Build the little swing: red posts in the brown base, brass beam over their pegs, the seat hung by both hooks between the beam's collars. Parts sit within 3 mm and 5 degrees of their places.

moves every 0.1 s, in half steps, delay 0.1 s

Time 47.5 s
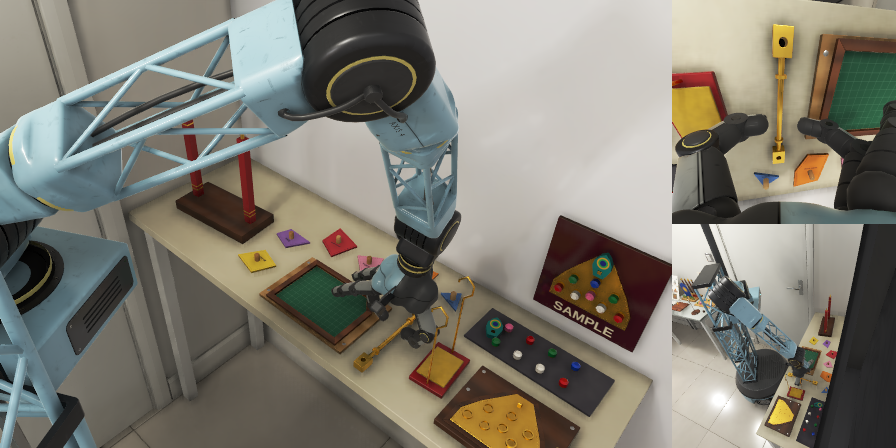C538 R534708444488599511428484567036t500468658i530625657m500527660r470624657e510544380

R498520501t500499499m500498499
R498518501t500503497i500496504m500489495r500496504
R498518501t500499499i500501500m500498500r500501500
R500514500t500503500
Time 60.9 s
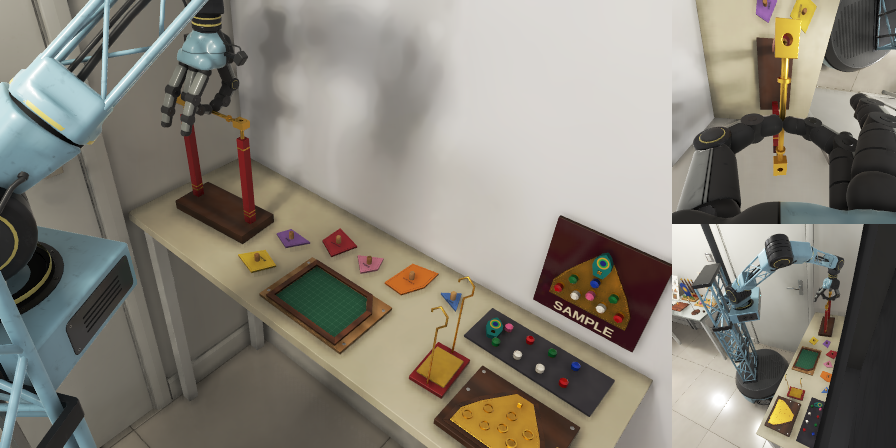C538 R436645541493599492441489420000t500486659i530595676m500508661r470595676e478526449

R500512500
R500512500
R500512500
R500512500
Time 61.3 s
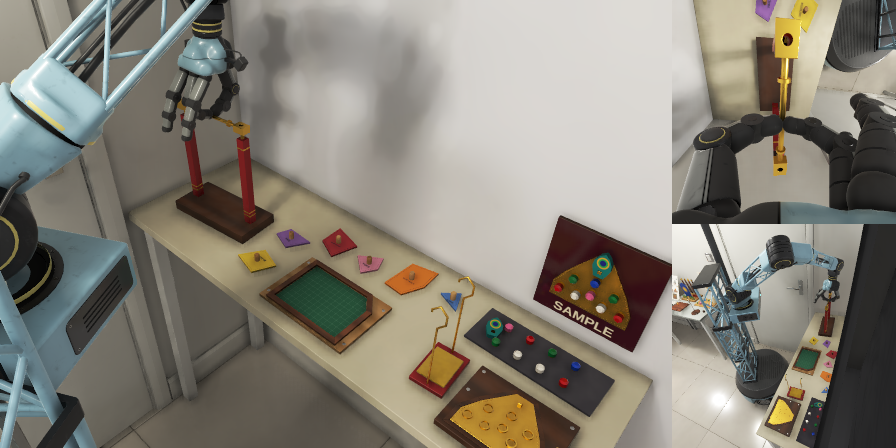C538 R436648541494599492441489420000t500486659i530595676m500508661r470595676e478527450

R500514500
R500512500
R500510500
R499506498
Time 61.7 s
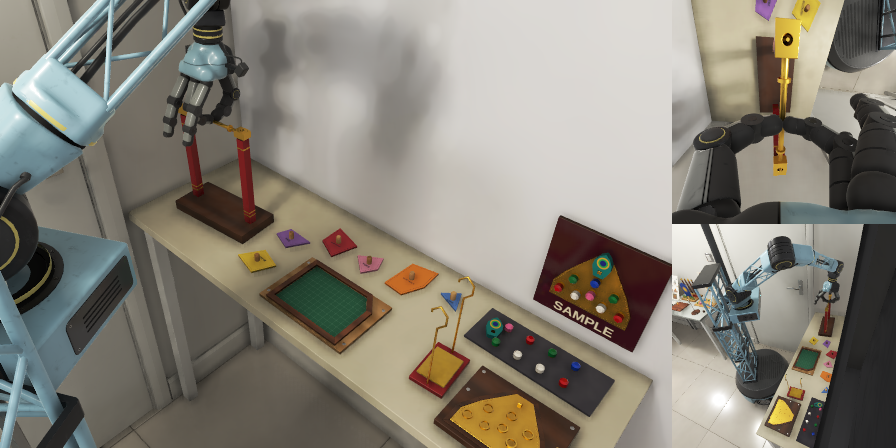C538 R436651541494599492441489420000t500486659i530595676m500508661r470595676e478529451

hold
hold
hold
R500500500t500511492m500484490
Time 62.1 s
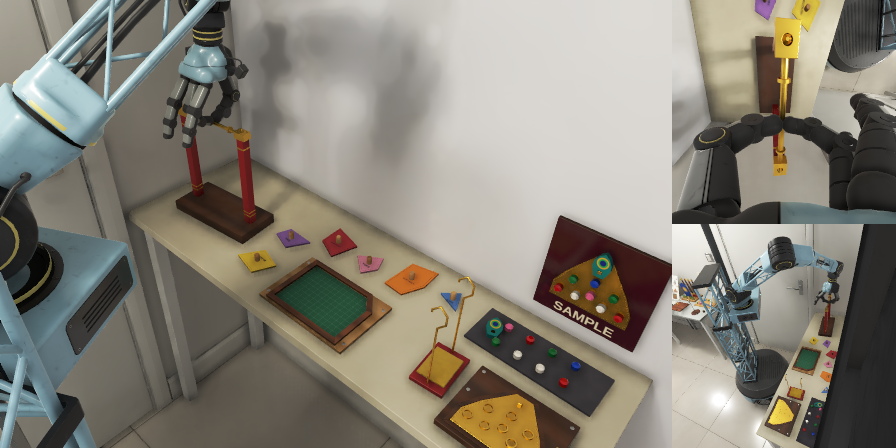C538 R436652541494599492441489420000t500486659i530595676m500508661r470595676e479529452

Rt500498509i500499501m500500507r500498501
Rt500466521i500497501m500535522r500497501
Rt500432520i500496502m500562522r500496502
Rt500429509m500567510
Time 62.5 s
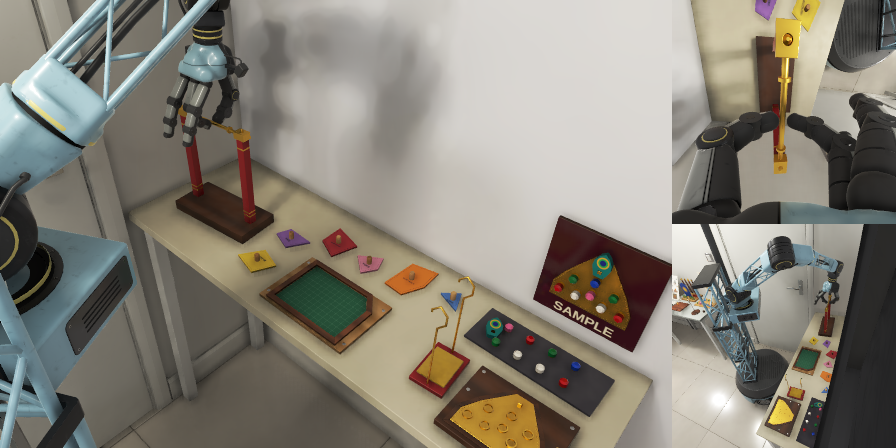C538 R436651541494599492441490420030t500472674i530593677m500525677r470593677e478529451

Rt500452499
Rt500478495m500524494
Rt500491497m500516496
Rt500493497
